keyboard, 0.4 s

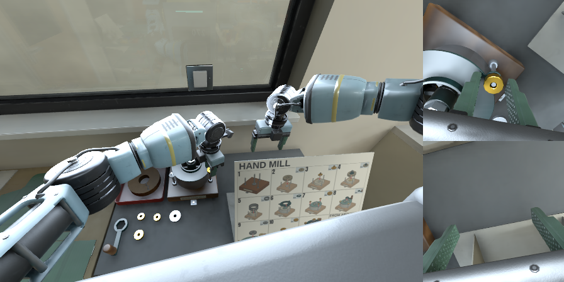R 215 473 439, 1 100 -1, 100 -1 10, 98. L -4 516 367, 0 100 1, 45 0 -89, 34. Base. Head -12 45. Camera 1436, 0 71 71, 100 0 0

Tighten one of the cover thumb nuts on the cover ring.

L> s1 q50
